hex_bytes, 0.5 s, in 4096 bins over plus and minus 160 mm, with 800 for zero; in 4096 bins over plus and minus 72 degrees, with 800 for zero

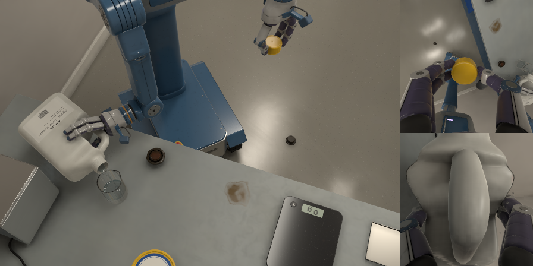R -398 1011 559, -84 0 -55, 4 -100 -7, 112, tips 0 -73 142, 12 57 148, -12 55 148. L 141 772 689, -5 100 -7, -73 -8 -68, 37, tips 0 25 145, 12 -28 146, -12 -30 146. Camera 2036, -4 87 50, 100 5 0

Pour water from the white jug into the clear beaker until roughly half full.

8008008008008008003B3800800800800800800800800800800800800800800800D28800800800800800800800800800
